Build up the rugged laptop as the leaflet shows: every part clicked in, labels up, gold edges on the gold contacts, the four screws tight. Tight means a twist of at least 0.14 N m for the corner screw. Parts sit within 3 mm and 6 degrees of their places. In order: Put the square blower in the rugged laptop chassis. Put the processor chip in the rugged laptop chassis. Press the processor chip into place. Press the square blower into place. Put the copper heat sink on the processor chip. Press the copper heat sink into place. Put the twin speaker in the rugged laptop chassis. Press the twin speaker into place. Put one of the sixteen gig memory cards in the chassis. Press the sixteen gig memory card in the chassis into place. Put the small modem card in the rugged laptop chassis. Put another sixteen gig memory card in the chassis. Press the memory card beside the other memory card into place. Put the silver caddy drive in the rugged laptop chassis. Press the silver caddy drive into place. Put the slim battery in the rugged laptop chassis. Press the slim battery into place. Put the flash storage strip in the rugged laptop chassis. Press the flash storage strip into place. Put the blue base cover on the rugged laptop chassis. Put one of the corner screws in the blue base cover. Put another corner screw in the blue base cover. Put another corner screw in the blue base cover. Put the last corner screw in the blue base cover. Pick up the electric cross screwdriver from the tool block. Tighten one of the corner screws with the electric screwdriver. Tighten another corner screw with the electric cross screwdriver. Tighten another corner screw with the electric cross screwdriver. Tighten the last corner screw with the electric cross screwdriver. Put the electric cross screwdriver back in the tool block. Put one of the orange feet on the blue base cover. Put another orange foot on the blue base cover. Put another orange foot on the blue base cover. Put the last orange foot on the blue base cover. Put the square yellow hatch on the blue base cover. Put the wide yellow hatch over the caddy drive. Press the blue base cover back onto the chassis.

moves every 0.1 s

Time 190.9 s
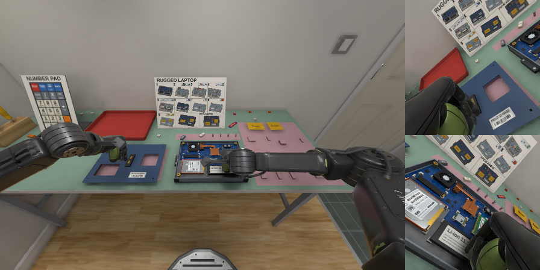C542 R521624335499600503497497600000t521544580i518542622m506543575r490541566l477539559e599569298 L424602331499600500500500400000t521456580i517453624m506457574r490460566l478461559e369564255 E500542

Ri498509503
R501517494i498511504
Ri498509503
Ri498512504
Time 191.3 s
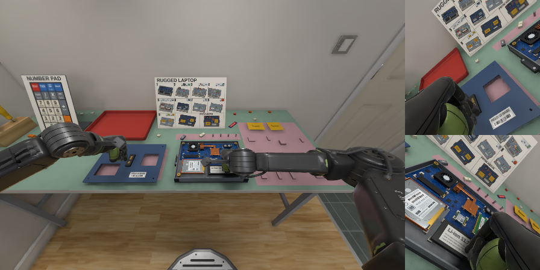C542 R521624334499600502497498600000t521543580i518542622m506543575r490541566l477539559e600569299 L425602331499600500500500400000t521456580i517453624m506457574r490460566l478461559e369564256 E500542

R501500500498500499500i498512504
R501498498497500499500i498513504
R501492498i498510503
R501479497i500502500
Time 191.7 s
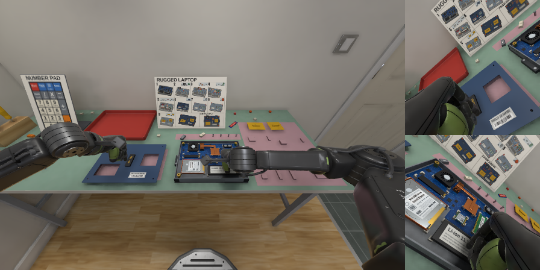C542 R521623333500600499497501600000t521544580i516553626m506543575r490541566l477539559e600568298 L425602331499600499500499400000t521456580i517453624m506457574r490460566l478461559e369564254 E500542

R500475499i500497499
R500486499i501495499
R501496499
Ri500497499
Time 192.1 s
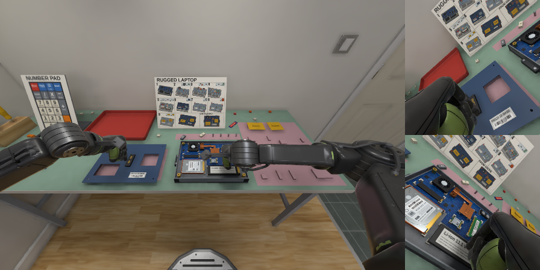C542 R521616333500600500497500600000t521544580i517549625m506543575r490541566l477539559e600565299 L425602331499600499500499400000t521456580i517453624m506457574r490460566l478461559e369564255 E500542

R501499499
B501498500
B504491500
B509481501
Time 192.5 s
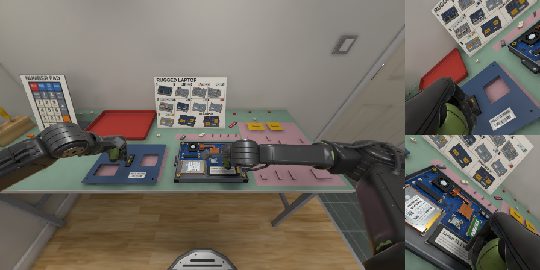C542 R522616333500600500497500600000t521544580i517546624m506543575r490541566l477539559e601565299 L425602331499600499500499400000t521456580i517453624m506457574r490460566l478461559e370564255 E500542

R504500501500500500500 B514470501
B517461501
B521454501
B524448501
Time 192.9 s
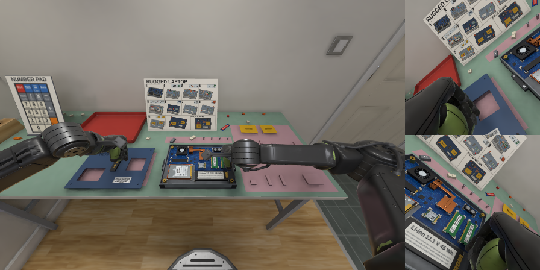C542 R522616333500600500497500600000t521544580i517546624m506543575r490541566l477539559e601565298 L425602331499600500500500400000t521456580i517453624m506457574r490460566l478461559e370564256 E500542

B526444501
B527440501
B527439502
B527440502
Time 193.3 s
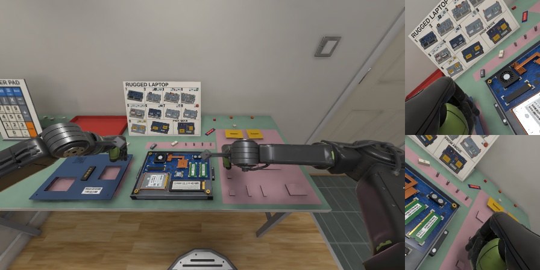C542 R522616333500600500497500600000t521544580i517546624m506543575r490541566l477539559e600565298 L425602331499600499500499400000t521456580i517453624m506457574r490460566l478461559e369564255 E500542

B527442501
B525446501
B522452501
B518460501
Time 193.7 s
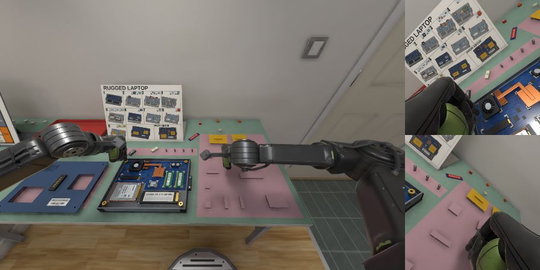C542 R521617333500600500496500600000t521544580i517546624m506543575r490541566l477539559e598565298 L424602330498600499500499400000t521456580i517453624m506457574r490460566l478461559e368564254 E500542

B514468501
B510477501
B506488500
hold
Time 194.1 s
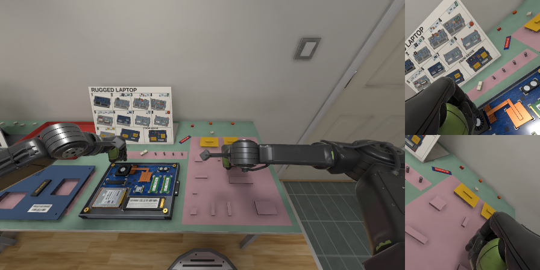C542 R521616332500600500496500600000t521544580i517546624m506543575r490541566l477539559e598565298 L424601330498600499500499400000t521456580i517453624m506457574r490460566l478461559e368564254 E500542

hold
hold
hold
hold
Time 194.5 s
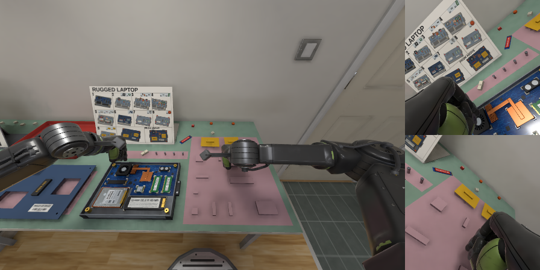C542 R522616333500600500497500600000t521544580i517546624m506543575r490541566l477539559e600565299 L425602331499600499500499400000t521456580i517453624m506457574r490460566l478461559e370564255 E500542

hold
Lt500500506i499492502
Lt498507527i497474505
Lt496529542i497455503
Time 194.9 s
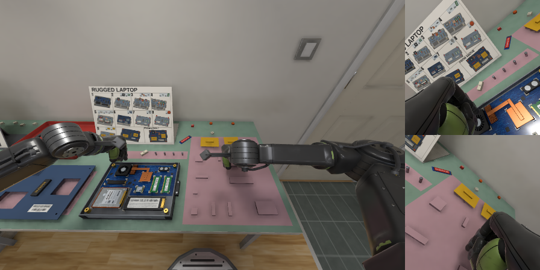C542 R521616333500600500497500600000t521544580i517546624m506543575r490541566l477539559e599565299 L425602331499600499500499400000t521456589i517446626m506457574r490460566l478461559e369564254 E500542

Lt495552535i499455500l501500500
Lt496546517i500465495
Lt498530501
hold
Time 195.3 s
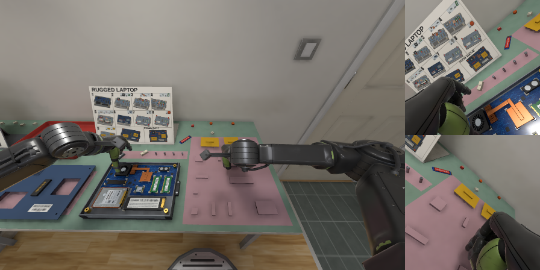C542 R521616333500600500497500600000t521544580i517546624m506543575r490541566l477539559e599565299 L425602331499600499500499400066t515508624i515397625m506457574r490460566l478461559e369564254 E500542

hold
R521493498 L521505505500495500500t500494501i500505501
R542488498 L541511512500490500500t500485501i500511502
R551487498500501501500 L551513515501489501500t500485498i500513501
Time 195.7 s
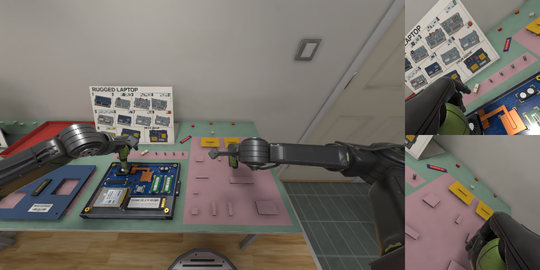C542 R530614333501600500497500600000t521544580i517546624m506543575r490541566l477539559e608563293 L433604333499600499507499400060t515504624i515401625m506457574r490460566l478461559e374570265 E500542

R551487498 L550513515501489501500t500489494i500513494
R549486498500501500500 L549514514501489500500t500490488i500511490
R548486497500501500500 L547514514500489500500t501490485i501512483e546519544
R548487497 L546513515500488500500t501488488i501510488e548515540
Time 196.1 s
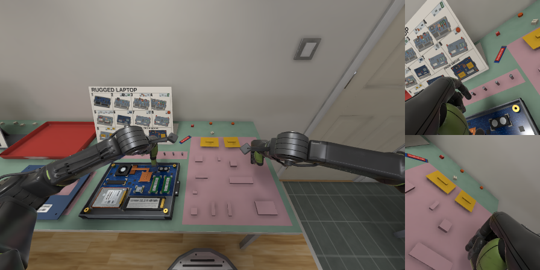C542 R551609332500600500498500600000t521544580i517546624m506543575r490541566l477539559e622558275 L453611340499600499524499403035t516488613i515419615m506457574r490460566l478461559e391581285 E500542

R549486498 L546513518501488500500t501487493i501510493e551514535
R548486498500501501500 L541511526501488500500t500496499i500498500e550510529
R545487498 L532509535501487500500t500497499i500503499m500500498r500500498l500499499e548504525
R527492498 L520506543501487500500i501505500m501500500r501500500l500499500e541498520
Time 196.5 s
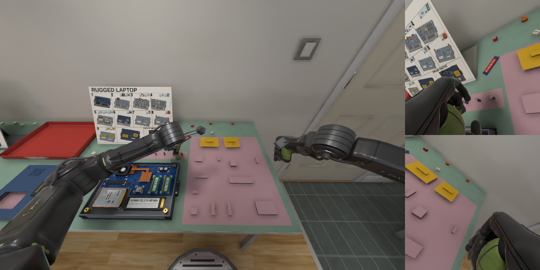C542 R572603332499600500499500600000t521544580i517546624m506543575r490541566l477539559e630555256 L471616352499600499542499409023t516479607i516424609m506456574r490460566l478461559e412585299 E500542

R508496499 L509503548501488500500i501506499m500500501r500500501e535493517
L502500552501488500500t501499500m500500501r500500501l501500501e533489515
L499499551501489500500i500502499l501500500e534487514
L499500550501489499500t500497499i500504498m500500497r500500497l501500498e537485513
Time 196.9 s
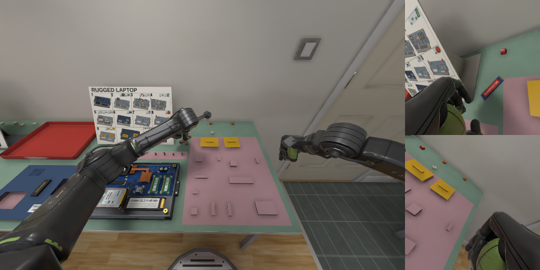C542 R574603332499600500499500600000t521544580i517546624m506543575r490541566l477539559e631555254 L474617373499600499558499418018t517477606i517431607m506457574r490460566l479461560e428581306 E500542

L498505547502489499500t500501500i500501500m500500499r500500499l500501500e539485511
L498517534502490500500t500498500i500503500m500500499r500500499l500500499
L497526520502491500500t500500501i499498501m500500502r500500502l500500501
L497519509r500500501
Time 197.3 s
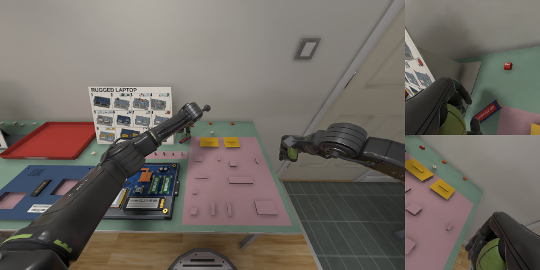C542 R574603332499600500499500600000t521544580i517546624m506543575r490541566l477539559e630554254 L473624389499600499570500428015t517475606i517433607m506457573r490460565l479461559e444577309 E500542

hold
Li500499500
L498499499500500500500
hold
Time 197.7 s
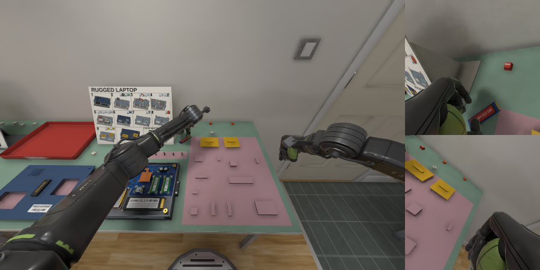C542 R574603332499600500499500600000t521544580i517546624m506543575r490541566l477539559e631554254 L473626389499600500571500429016t517475607i517431608m506457574r490460566l479461559e445577309 E500542

hold
hold
hold
R498499499
R497499498 L498498498
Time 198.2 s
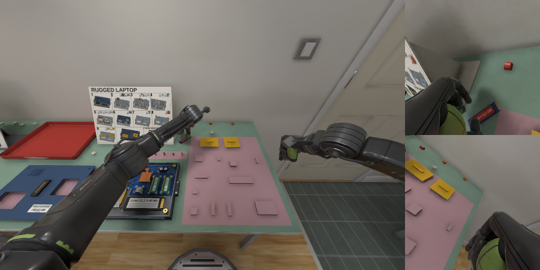C542 R574603332499600500499500600000t521544580i517546624m506543575r490541566l477539559e631555254 L473626389499600500570500429016t517475607i517431607m506457574r490460566l479461559e445577309 E500542

hold
R499498499
hold
hold
L500507499500499499500
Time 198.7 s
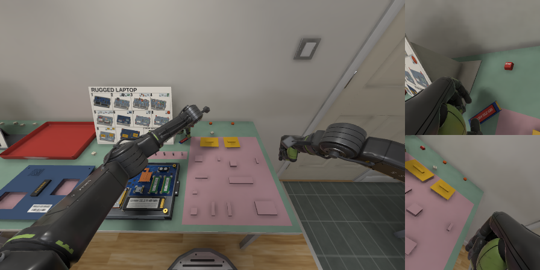C542 R573603332499600500499500600000t521544580i517546624m506543575r490541566l477539559e630555254 L473626389500600500571500429016t517475607i517431607m506457574r490460566l479461559e444578309 E500542

L500515499500498499500
L500518498
L500515498501499500500
L500512499
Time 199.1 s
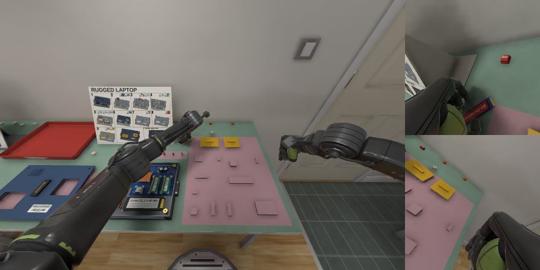C542 R573603332499600500499500600000t521544580i517546624m506543575r490541566l477539559e630554254 L473633389500600500572500431016t517475607i517431607m506457574r490460566l479461559e447580308 E500542

L499510499
L499505499
hold
hold
hold
